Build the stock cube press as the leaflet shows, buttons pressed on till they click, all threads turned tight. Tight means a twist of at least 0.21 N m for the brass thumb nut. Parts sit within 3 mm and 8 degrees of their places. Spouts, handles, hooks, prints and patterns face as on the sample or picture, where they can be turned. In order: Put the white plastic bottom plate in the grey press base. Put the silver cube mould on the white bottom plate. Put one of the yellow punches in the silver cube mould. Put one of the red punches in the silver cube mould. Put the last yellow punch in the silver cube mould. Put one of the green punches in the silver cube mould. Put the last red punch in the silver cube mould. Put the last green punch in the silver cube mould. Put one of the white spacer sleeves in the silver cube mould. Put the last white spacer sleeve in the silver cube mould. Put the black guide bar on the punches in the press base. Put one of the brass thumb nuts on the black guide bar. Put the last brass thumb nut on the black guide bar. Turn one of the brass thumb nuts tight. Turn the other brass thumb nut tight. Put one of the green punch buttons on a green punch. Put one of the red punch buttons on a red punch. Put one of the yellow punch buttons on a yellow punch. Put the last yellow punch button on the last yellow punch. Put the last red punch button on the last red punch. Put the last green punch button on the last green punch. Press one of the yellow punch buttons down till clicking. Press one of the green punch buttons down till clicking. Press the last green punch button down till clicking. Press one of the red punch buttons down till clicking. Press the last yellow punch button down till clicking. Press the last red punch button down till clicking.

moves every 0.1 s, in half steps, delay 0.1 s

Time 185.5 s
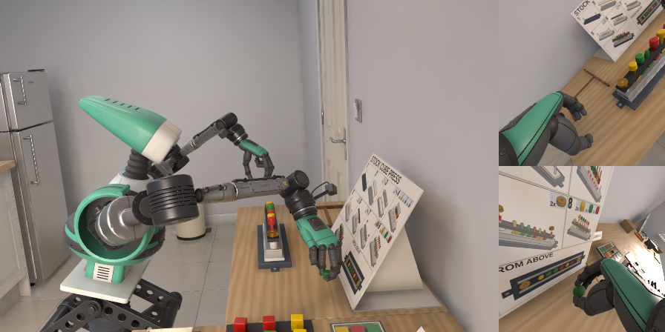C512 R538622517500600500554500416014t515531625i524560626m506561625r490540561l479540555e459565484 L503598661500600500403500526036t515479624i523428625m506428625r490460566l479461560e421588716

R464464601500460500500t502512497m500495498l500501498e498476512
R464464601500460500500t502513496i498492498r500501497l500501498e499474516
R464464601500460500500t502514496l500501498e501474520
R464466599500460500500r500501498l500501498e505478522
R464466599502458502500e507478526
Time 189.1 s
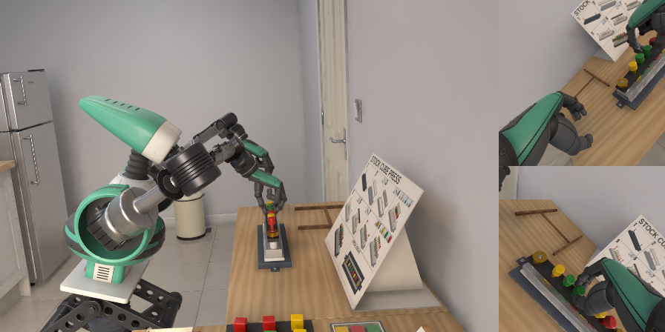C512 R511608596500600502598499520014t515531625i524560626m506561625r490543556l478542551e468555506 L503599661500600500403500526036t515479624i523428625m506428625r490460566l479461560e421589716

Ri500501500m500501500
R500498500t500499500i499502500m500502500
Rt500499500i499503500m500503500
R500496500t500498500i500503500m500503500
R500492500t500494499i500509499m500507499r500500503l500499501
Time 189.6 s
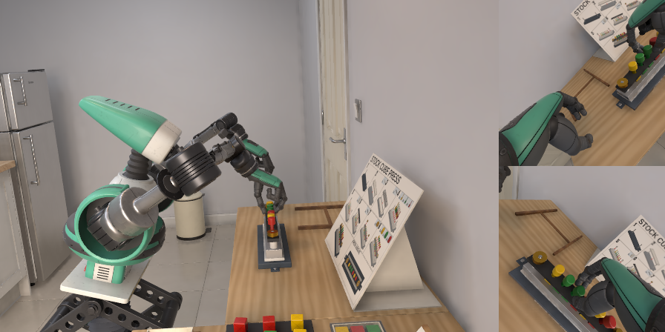C512 R511608596500600501598499520020t515529625i524563626m507564626r490543556l478542551e468555506 L503599661500600500403500526036t515479624i523428625m506428625r490460566l479461560e421589716

R500488500t500495499i500507499m500505500r500499504l501498505
R500484500t500497499i500504499r500498507l500499504
R500480500l500499503
R500470500r500501503l500500502
R498462500r500500502
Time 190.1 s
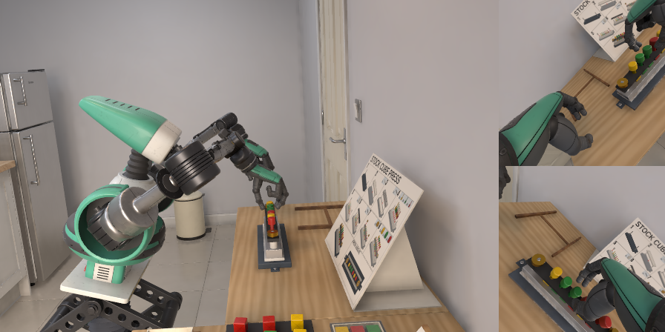C512 R511603596500600502598499520029t514524624i524569625m507569626r490541563l478540556e468554506 L503599661500600500403500526036t515479624i523428625m506428625r490460566l479461560e421589716

R498464500r500500502l500500502
R498474500r500499502e492488504
R500486500l500500502
hold
Rl501500501
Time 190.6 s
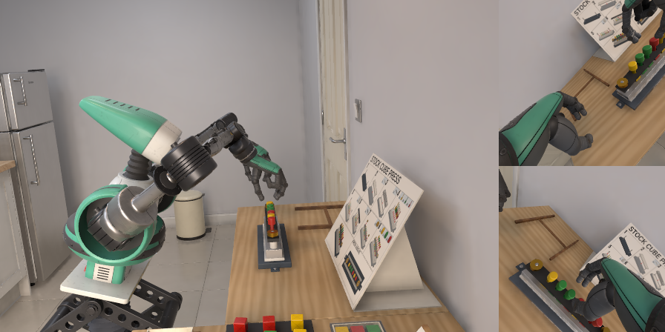C512 R511598596500600502598499520029t514524624i524569625m507569626r490540566l479540559e466552506 L503598661500600500403500526036t515479624i523428625m506428625r490460566l479461560e421589716

hold
Rt501500501
Rt515507501i501511501m500505501r500500501
Rt539524493i502534497m500526504r500498515l500499506
Rt549543477i502556486m499557496r497523547l496507529
Rt536556462i502558473m498568482r493574548l487540544
Rt502558456i501538476m498552475r493604511l480577522
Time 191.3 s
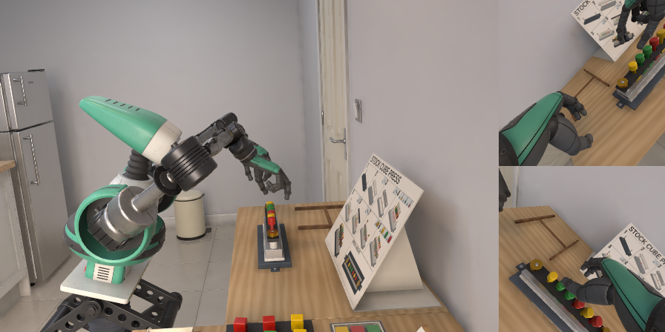C512 R511598596500600502598499520045t568565604i526625613m506625623r487565615l475548591e466552506 L503599661500600500403500526036t515479624i523428625m506428625r490460566l479461560e421589716

Rt486540470i500516486m499523485l484569499
Rt490517486m499510491r500526487l495537486
Rt496501500i497494507m499496503r500501499l500512490
Rt499485510i491463525m499459519r501478514l501499501
Rt490471514i490432528m500412506r504429510l506466514
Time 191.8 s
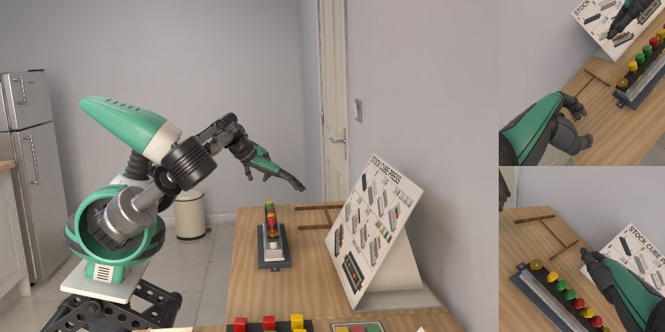C512 R511598596500600502598499520020t557599579i523630610m504637616r483633608l460617590e466552506 L503599661500600500403500526036t515479624i523428625m506428625r490460566l479461560e421589716

Rt479460508i494424516m502408468r506408475l514429498
Rt469459497i500443501m503441450r506431450l516431468
Rt476470493r503474455l506459460
Ri501491498l505491473
Rt495496497m500500496r500500494l503500490
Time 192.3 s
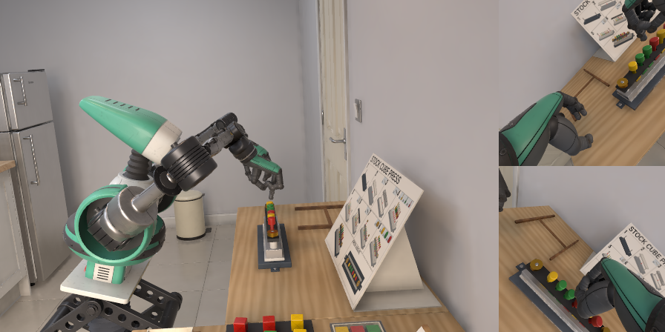C512 R511598596500600502598499520000t524547582i517551626m506543576r490540569l477538564e466552506 L503599661500600500403500526036t515479624i523428625m506428625r490460566l479461560e421589716

R500500502t499498499i500497499
R500500512500502498500t498498499i500497499
R499502526500504492500t498498499
R498504550499506486500t498499499l500500499
R498508564499508482500
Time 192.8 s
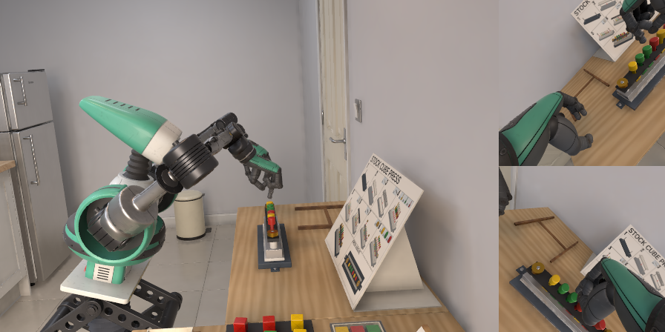C512 R511598601505600501598495518000t521544581i517548625m506544574r490540566l478539560e467551512 L503598661500600500403500526036t515479624i523428625m506428625r490460566l479461560e421589716

R498512560499508484500e505480566
R498516544500506488500
R499514522500504492500
R500514506
R500512500
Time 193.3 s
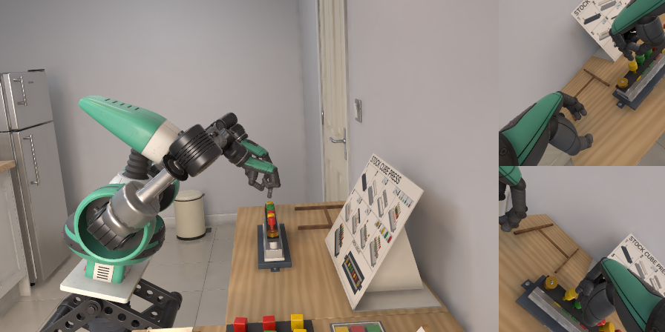C512 R511602611515599500598486513000t521544580i517548625m506544574r490540566l478538559e468548522 L503599661500600500403500526036t515479624i523428625m506428625r490460566l479461560e421588716

R500512500
R500516500
R498522500
R498526500
R498534498
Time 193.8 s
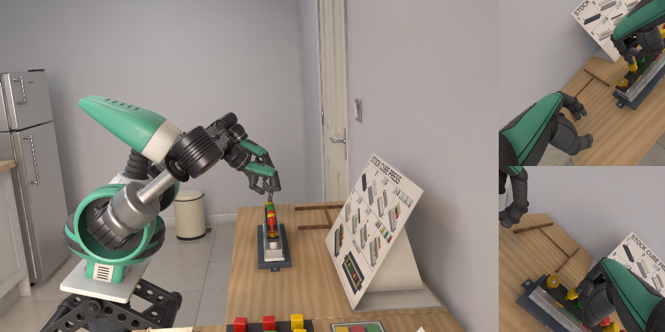C512 R511605611516599501598484513000t521544580i517549625m506544574r490540566l478538559e469549523 L503598661500600500403501526036t515479624i523428625m506428625r490460566l479461560e421588716

R500534498
R500530498
R498508498i500498499
R498486494e492492496
R501482468e487492469
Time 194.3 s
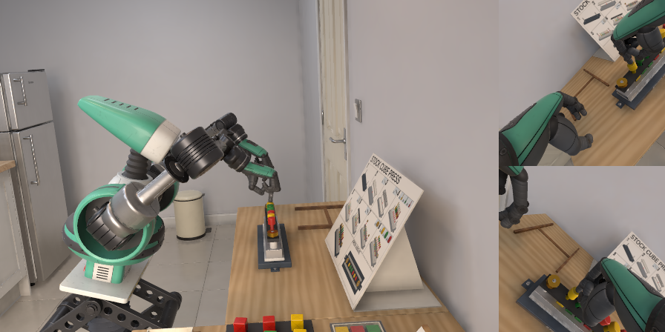C512 R511604610515599500598485513000t521544580i517549625m506544574r490540566l478538559e469549522 L503599661500600500403500526036t515479624i523428625m506428625r490460566l479461560e421589716

R500484446i500497499e484496447
R498498454
R499508480i500499500
R500516500i500501501
R500522504i500502501
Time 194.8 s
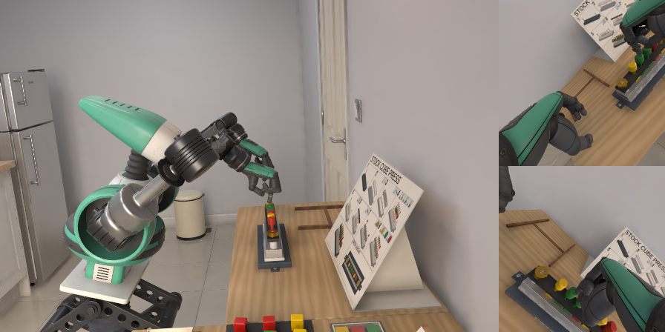C512 R511604603515599500598486513000t521544580i517547624m506544574r490540566l478538559e467550515 L503598661500600500403500526036t515479624i523428625m506428625r490460566l479461560e421589716

R500526500
R498534498
R498534498
R498530498
R500508498
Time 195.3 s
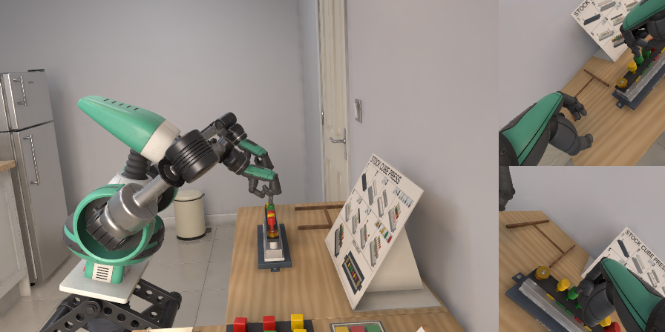C512 R511605603517599502598483513000t521544580i517549625m506544574r490540566l478538559e468550515 L502598661501600500403501526036t515479624i523428625m506428625r490460566l479461560e421588716

R500488494i500499500e492492496
R501482470e485494471
R498484446e480500449
R496496454
R497506480
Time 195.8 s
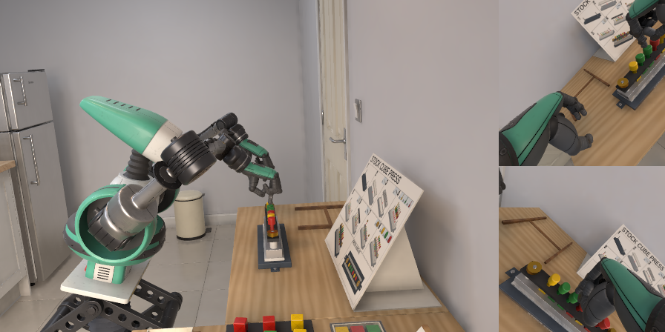C512 R511602595515599501598485513000t521544580i518547624m506544574r490540566l478538559e465550507 L503598661500600500403500526036t515479624i523428625m506428625r490460566l479461560e421589716

R500518500
R502524502
R500526500
R498532498500500502500
R498534498i499502501
